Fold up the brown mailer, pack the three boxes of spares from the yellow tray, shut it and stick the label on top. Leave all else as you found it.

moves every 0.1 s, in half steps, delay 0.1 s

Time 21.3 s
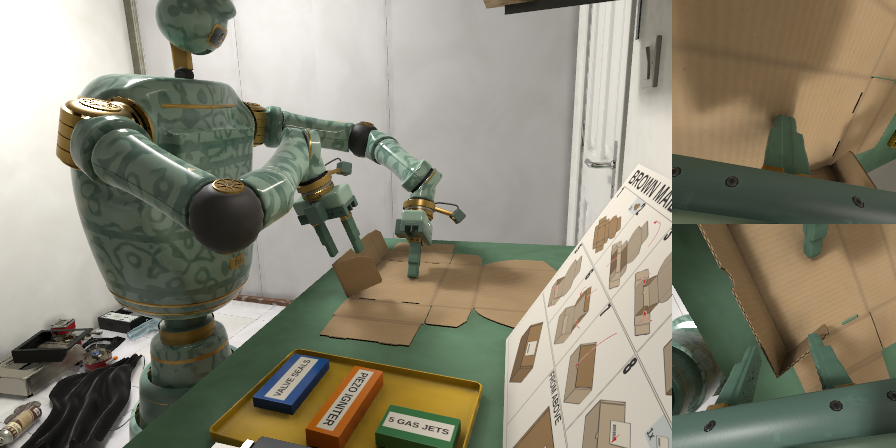C513 R500565470534594509578478441051e464528396 L536586483483586452469449420000e517519573

R528482467507538511500
R537490464507538511504
R541494461507536509500
R541496459505536507505e497494494
R541498459505538507500
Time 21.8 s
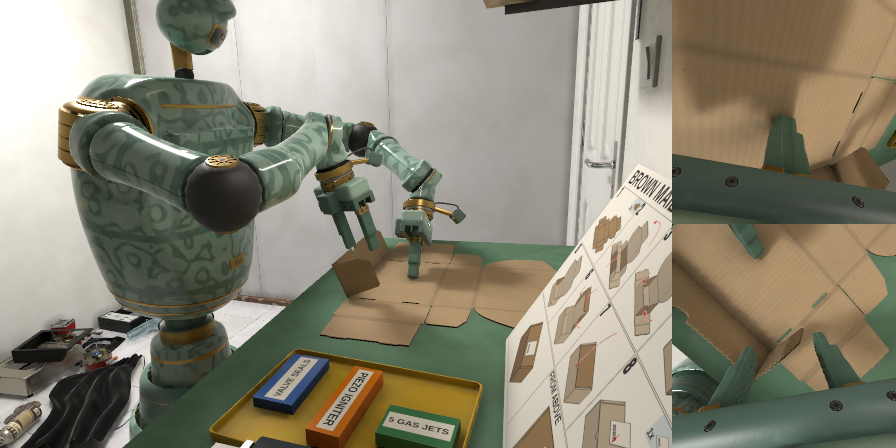C513 R510562460528596504555488417065e464523393 L536586483483586452469449420000e517519573

R543498459507538509505
R543496459507538509500
R541498461505536507504
R543500461505536507500
R543508465507538509505
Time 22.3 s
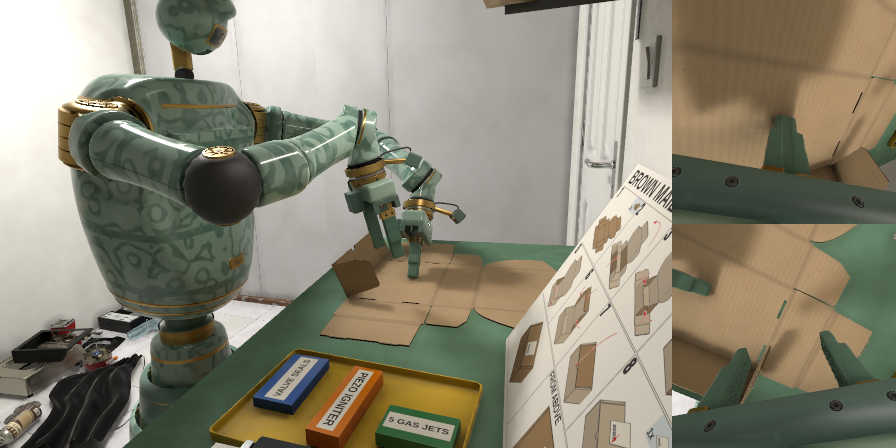C513 R521562450521598501524496403074e464519393 L536586483483586452469449420000e517519573

R540514469507538509500
R538522471505536507505
R535530474505536507500
R535538478505538507504
R537542478505538507500
